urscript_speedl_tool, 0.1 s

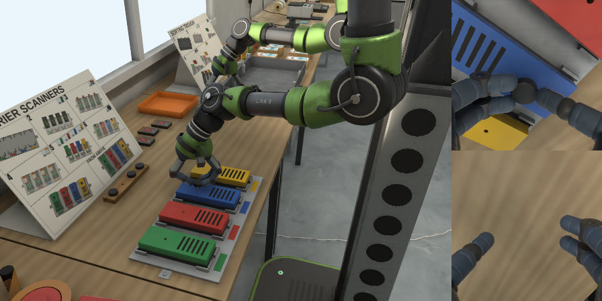R -4 516 1228, 0 100 0, 98 0 20, 67, tips 0 -43 145, 12 42 147, -12 42 146. L -74 569 775, 3 100 1, -98 3 -19, 16, tips 0 16 129, 12 -17 131, -12 -17 131. Base. Camera 623, 0 52 86, 100 0 0

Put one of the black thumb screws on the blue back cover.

speedl(in_tool([0.000, 0.000, 0.000, 0.00, 0.00, 0.00]), a=5) # right
rq_move(119) # right
set_thumb([0.000, 0.000, 0.000]) # right
set_index([0.000, 0.000, 0.000]) # right
set_middle([0.000, 0.000, 0.000]) # right
speedl(in_tool([-0.001, -0.001, 0.025, 0.00, 0.00, 0.00]), a=5) # left
rq_move(251) # left
set_thumb([0.000, 0.000, 0.000]) # left
set_index([0.000, 0.000, 0.000]) # left
set_middle([0.000, 0.000, 0.000]) # left
set_base([0.000, 0.000, 0.00])
